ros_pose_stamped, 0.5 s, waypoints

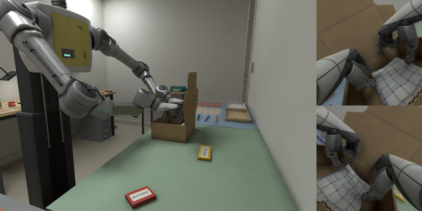R 602 185 68, 37 20 -91, 88 24 41, 51, tips 11 5 134, 16 96 136, 6 47 81, -11 43 71. L 605 286 65, 37 -21 -91, -88 24 -41, 17, tips 15 -28 134, 16 -74 135, 7 -47 79, -11 -43 71. Base. Camera 828 -715 344, -35 92 -19, 94 35 0
right_pose: {position: {x: 0.6020, y: 0.1852, z: 0.0678}, orientation: {x: 0.586, y: 0.781, z: 0.195, w: 0.089}}
right_gripper: {position: 0.0508}
right_thumb: {thumb_x: 0.0111, thumb_y: 0.0046, thumb_z: 0.1339}
right_index: {index_x: 0.0158, index_y: 0.0964, index_z: 0.1355}
right_middle: {middle_x: 0.0063, middle_y: 0.0469, middle_z: 0.0806}
right_ring: {ring_x: -0.0107, ring_y: 0.0431, ring_z: 0.0713}
left_pose: {position: {x: 0.6045, y: 0.2864, z: 0.0651}, orientation: {x: -0.582, y: 0.783, z: -0.198, w: 0.089}}
left_gripper: {position: 0.0167}
left_thumb: {thumb_x: 0.0148, thumb_y: -0.0276, thumb_z: 0.1342}
left_index: {index_x: 0.0163, index_y: -0.0738, index_z: 0.1354}
left_middle: {middle_x: 0.0065, middle_y: -0.0471, middle_z: 0.0786}
left_ring: {ring_x: -0.0106, ring_y: -0.0431, ring_z: 0.0713}
base: {forward: 0.0000, left: 0.0000, turn_left: 0.000}

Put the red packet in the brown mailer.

right_pose: {position: {x: 0.5944, y: 0.1223, z: 0.1388}, orientation: {x: 0.633, y: 0.747, z: 0.187, w: 0.073}}
right_gripper: {position: 0.0496}
right_thumb: {thumb_x: 0.0111, thumb_y: 0.0058, thumb_z: 0.1339}
right_index: {index_x: 0.0159, index_y: 0.0960, index_z: 0.1358}
right_middle: {middle_x: 0.0063, middle_y: 0.0471, middle_z: 0.0798}
right_ring: {ring_x: -0.0107, ring_y: 0.0431, ring_z: 0.0714}
left_pose: {position: {x: 0.5807, y: 0.3181, z: 0.1632}, orientation: {x: -0.598, y: 0.782, z: -0.165, w: 0.057}}
left_thumb: {thumb_x: 0.0145, thumb_y: -0.0278, thumb_z: 0.1342}
left_index: {index_x: 0.0155, index_y: -0.0736, index_z: 0.1351}
left_middle: {middle_x: 0.0070, middle_y: -0.0472, middle_z: 0.0800}
left_ring: {ring_x: -0.0107, ring_y: -0.0435, ring_z: 0.0709}
